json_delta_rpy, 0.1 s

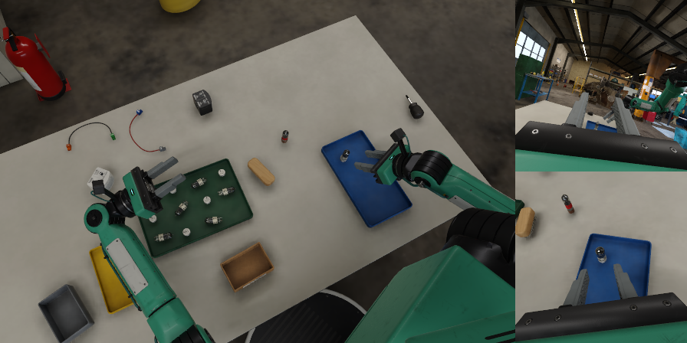R 336 -457 88, 67 -1 -74, -1 -100 0, 40. L 633 -45 248, -30 -88 36, -92 37 14, 41. Camera 276 107 1067, 24 -31 -92, -74 -67 3

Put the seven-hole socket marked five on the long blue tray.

{"right": {"position": {"x": -3.5, "y": 0.3, "z": 5.1}}, "left": {"position": {"x": 0.0, "y": -0.1, "z": 0.0}}}
